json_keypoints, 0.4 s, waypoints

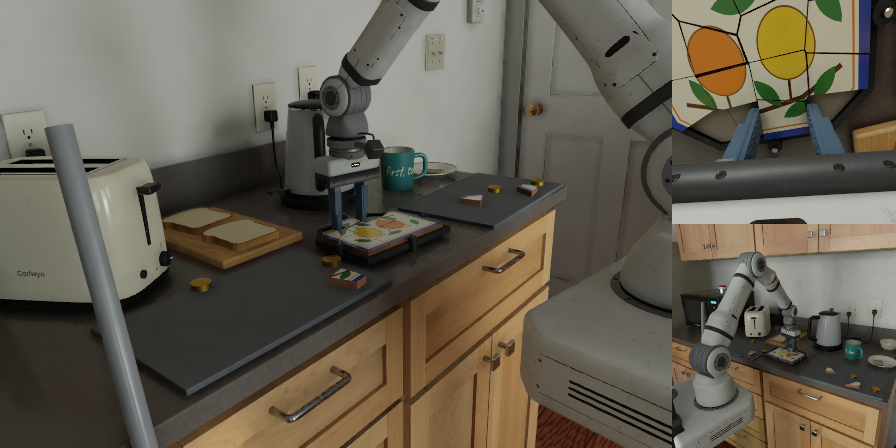R 588 97 31, 1 0 -100, 6 100 0, 44. Base. Camera -167 722 351, 75 -59 -32, -63 -78 -4
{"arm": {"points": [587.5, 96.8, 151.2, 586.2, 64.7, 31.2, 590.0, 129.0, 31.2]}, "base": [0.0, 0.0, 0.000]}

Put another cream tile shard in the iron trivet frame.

{"arm": {"points": [587.5, 96.8, 151.1, 585.9, 57.3, 31.0, 590.6, 136.6, 31.1]}, "base": [1.0, 0.0, 0.000]}
